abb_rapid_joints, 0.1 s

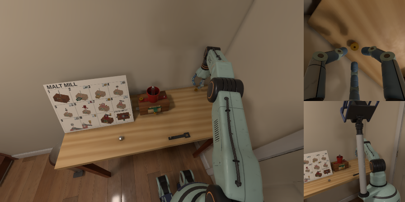R joints 24 62 28 4 80 -133, 620 -279 867, 0 0 -100, -33 94 0, 36, tips 0 -26 147, 23 13 146, -23 13 147. Torso joints 215. Base. Camera 51 196 1458, 62 -12 -77, -19 -98 0
MoveAbsJ [23.7,62.4,28.1,4.1,80.5,-133.5], vmax, fine, tool0;
g_MoveTo 36.5;
Set_thumb [0.0,-26.1,146.8];
Set_index [22.8,13.2,146.4];
Set_middle [-22.7,13.1,146.7];
Set_torso [214.8];
Set_base [0.0,0.0,0.0];

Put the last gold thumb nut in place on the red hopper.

MoveAbsJ [23.6,62.2,28.6,4.0,79.9,-133.4], vmax, fine, tool0;
g_MoveTo 36.8;
Set_thumb [0.0,-26.4,146.9];
Set_index [23.2,13.6,147.0];
Set_middle [-22.9,13.4,146.8];
Set_base [0.0,-0.1,0.0];
